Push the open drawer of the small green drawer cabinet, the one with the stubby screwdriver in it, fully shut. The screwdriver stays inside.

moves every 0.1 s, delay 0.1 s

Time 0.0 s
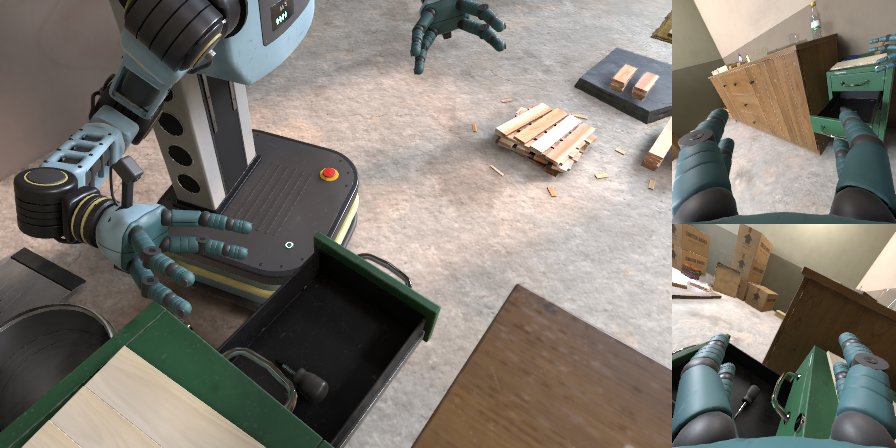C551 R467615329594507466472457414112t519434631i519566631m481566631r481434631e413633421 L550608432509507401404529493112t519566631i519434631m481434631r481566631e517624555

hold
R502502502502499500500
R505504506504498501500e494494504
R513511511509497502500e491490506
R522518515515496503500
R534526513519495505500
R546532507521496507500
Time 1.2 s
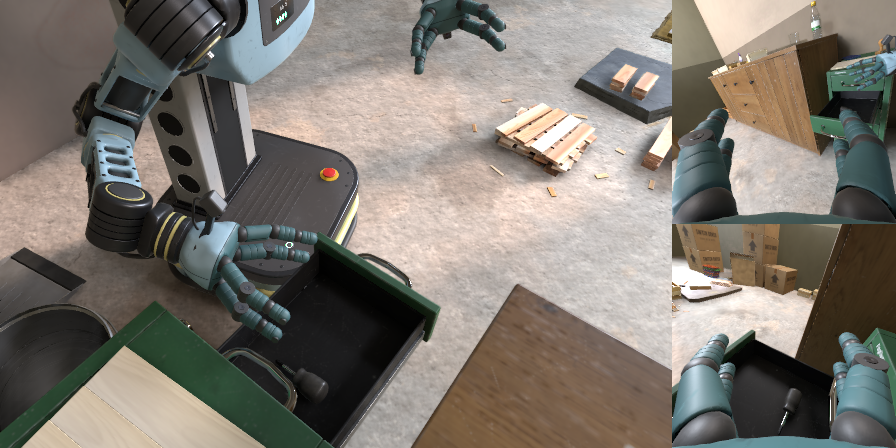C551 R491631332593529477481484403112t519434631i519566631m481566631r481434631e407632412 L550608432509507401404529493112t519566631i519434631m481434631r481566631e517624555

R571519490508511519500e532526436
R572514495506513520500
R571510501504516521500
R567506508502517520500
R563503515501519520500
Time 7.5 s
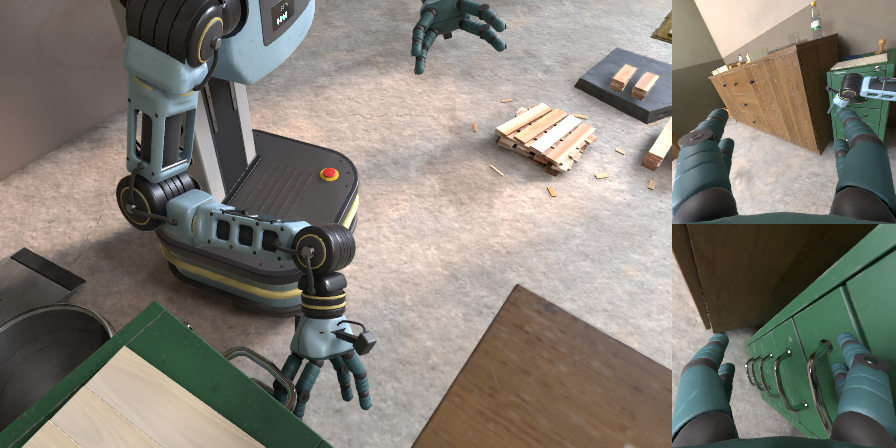C551 R498671308500570429426452453112t519434631i519564632m481564631r481434631e431645382 L550608432509507401404529493112t519566631i519434631m481434631r481566631e517624555

R515498519i500505499m500504499
R522494529i500502499m500501500
R527489536i500499500m500499500e517505507
R529485538e520505506
R529480538e523505505 L499499500
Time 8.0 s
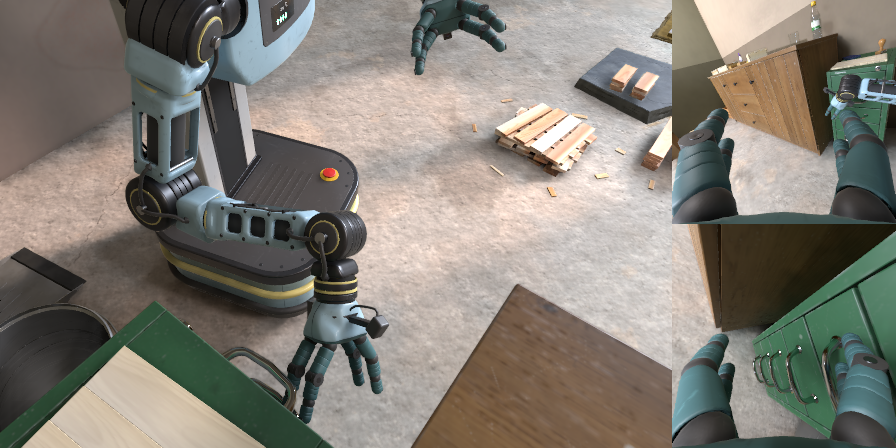C551 R503670315501571429426452452112t519434631i519568631m481567631r481434631e435646384 L550608431509507401404529493112t519566631i519434631m481434631r481566631e517624555

R527478535e524505505
R522480529e522504504
R517483522
R510489514
hold
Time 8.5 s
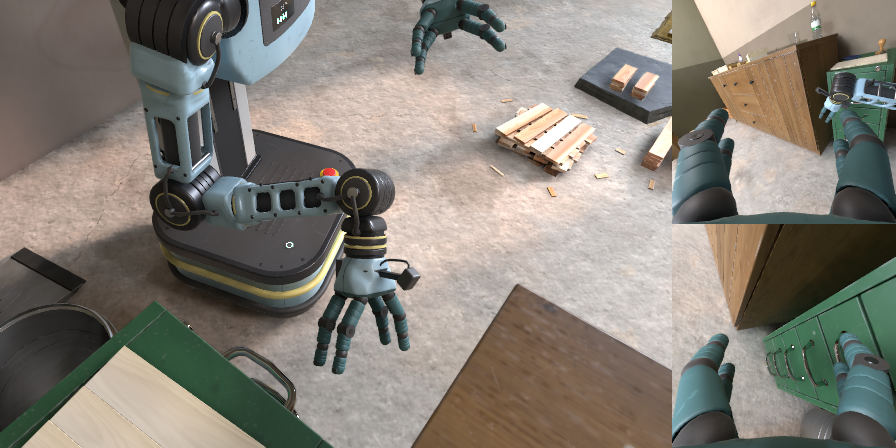C551 R513663328501571429427452452112t519434631i519566631m481566631r481434631e443648386 L550608431509507401404529493112t519566631i519434631m481434631r481566631e517624555

hold
hold
hold
hold
hold
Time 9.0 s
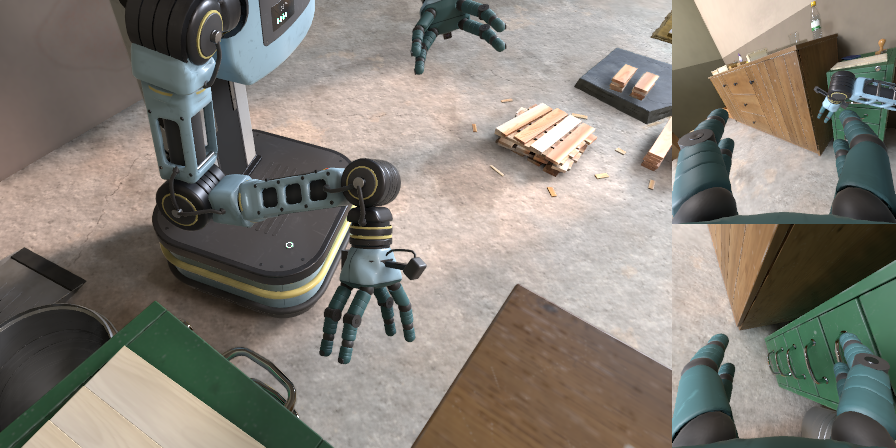C551 R514661329501571429427452452112t519434631i519566631m481566631r481434631e444648386 L550608431509507401404529493112t519566631i519434631m481434631r481566631e517624555

hold
hold
hold
hold
hold
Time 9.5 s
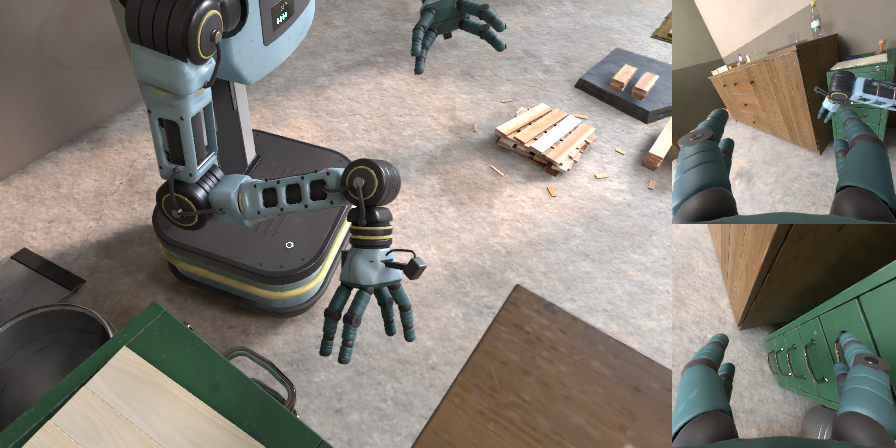C551 R514661329501571429427452452112t519434631i519566631m481566631r481434631e444648386 L550608431509507401404529493112t519566631i519434631m481434631r481566631e517624555

hold
hold
hold
hold
hold
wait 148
done
